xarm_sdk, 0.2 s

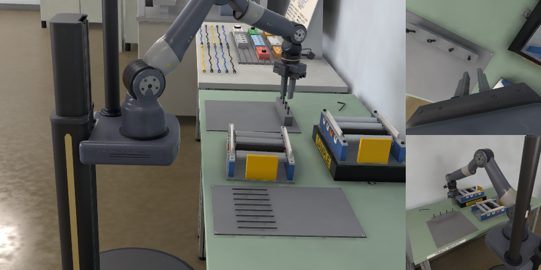R 556 203 122, 0 0 -100, 67 -75 0, 20. Base. Camera 184 -1636 756, 4 92 -40, 100 -3 4
arm.set_servo_cartesian([555.9, 202.9, 121.8, 180.0, 0.0, 41.8])
arm.set_gripper_position(156)
base.move(0.0, 0.0, 0.0)

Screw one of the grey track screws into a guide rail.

arm.set_servo_cartesian([569.2, 222.0, 106.0, 180.0, 0.2, 39.2])
